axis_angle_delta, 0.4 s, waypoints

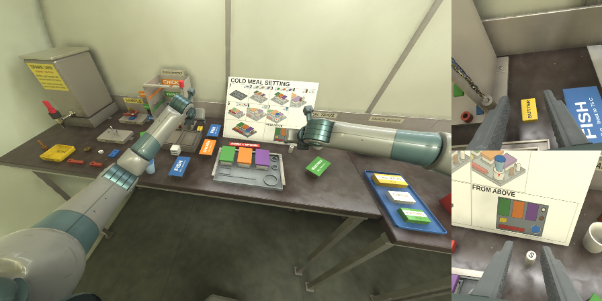R 757 -183 81, 72 1 -69, 1 -100 0, 42. L 867 284 69, 72 4 -69, 6 -100 0, 51. Base. Camera 139 13 543, 73 12 -67, 17 -99 0

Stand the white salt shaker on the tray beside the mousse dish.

right position: 0.4 -1.1 -0.3; rotation: -0.76 -0.38 -0.52 0.2
left position: 0.0 0.1 0.0; rotation: -0.84 0.02 -0.55 0.3
base: 0.0 -0.1 0.0
